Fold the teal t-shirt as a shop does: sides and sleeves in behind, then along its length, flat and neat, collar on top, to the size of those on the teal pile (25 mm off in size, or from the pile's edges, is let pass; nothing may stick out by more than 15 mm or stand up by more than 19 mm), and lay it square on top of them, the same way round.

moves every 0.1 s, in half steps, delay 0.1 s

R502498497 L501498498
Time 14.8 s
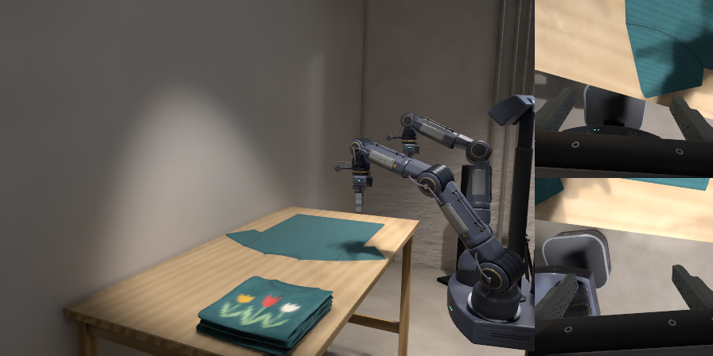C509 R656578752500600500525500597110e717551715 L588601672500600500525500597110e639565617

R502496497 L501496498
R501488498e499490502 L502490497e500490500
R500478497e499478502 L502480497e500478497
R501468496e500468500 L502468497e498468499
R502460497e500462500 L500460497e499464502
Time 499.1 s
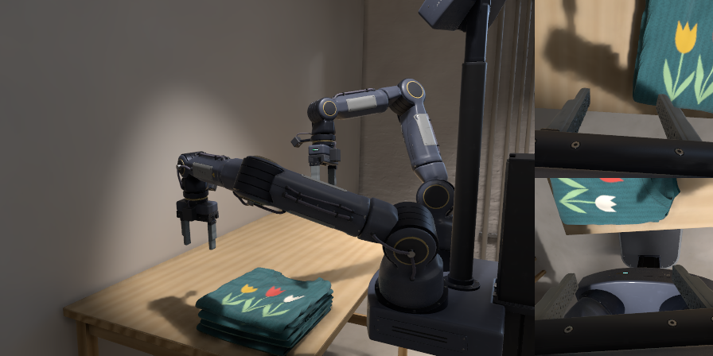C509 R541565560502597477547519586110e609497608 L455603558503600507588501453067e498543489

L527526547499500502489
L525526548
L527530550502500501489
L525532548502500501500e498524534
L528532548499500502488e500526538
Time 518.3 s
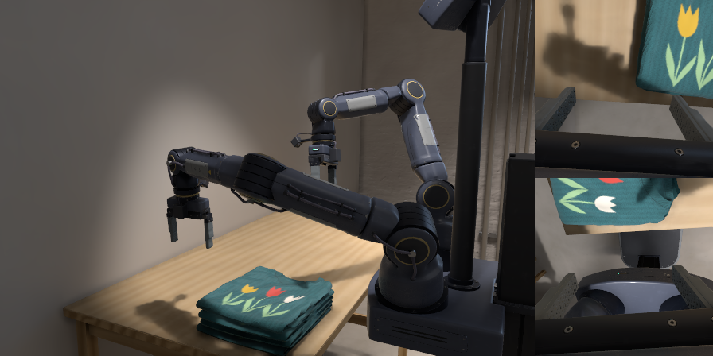C509 R541565560502597477547519586110e609497608 L449597549504600509588500453110e499541485

hold
L501500498
hold
hold
hold
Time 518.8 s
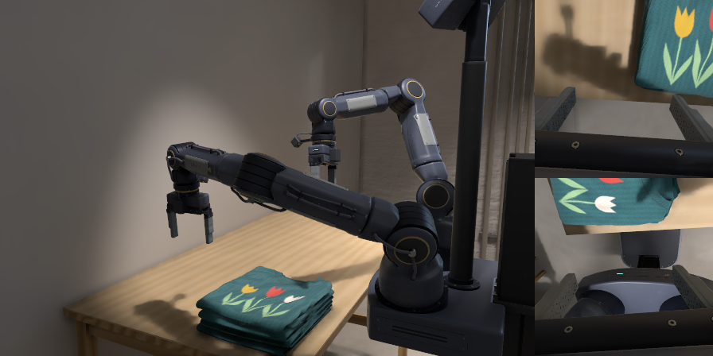C509 R541565560502597477547519586110e609497608 L449595549505600509588500453110e499541485

hold
hold
hold
hold
hold
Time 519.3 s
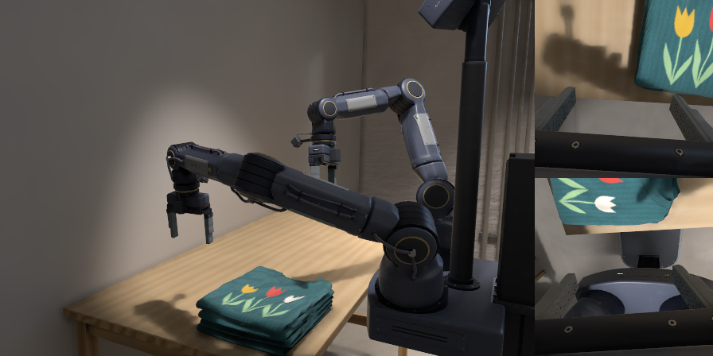C509 R541565560502597477547519586110e609497608 L449595549505600508588500453110e499541485

hold
hold
hold
hold
hold
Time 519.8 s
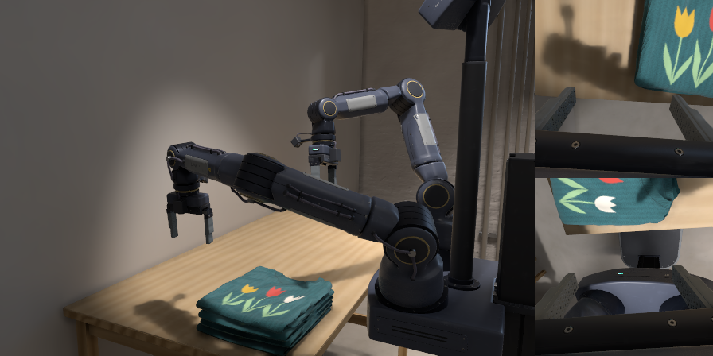C509 R541565560502597477547519586110e609497608 L449595549505600508588500453110e499541485

done
